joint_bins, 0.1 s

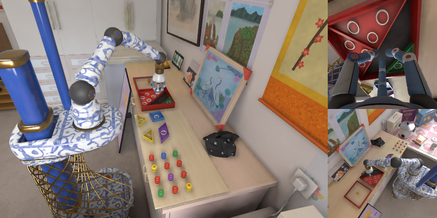R joints -58 51 -37 84 38 58 56, 494 319 73, -4 5 -100, 70 -71 -6, 19, tips 0 -18 146, 15 8 146, -15 8 146. Torso joints 524. Base. Camera 223 -821 723, 22 79 -56, 97 -25 4

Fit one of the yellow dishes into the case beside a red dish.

128 117 127 150 127 118 118 33 128 128 128 128 128 128 128 128 128 128 128 128 128
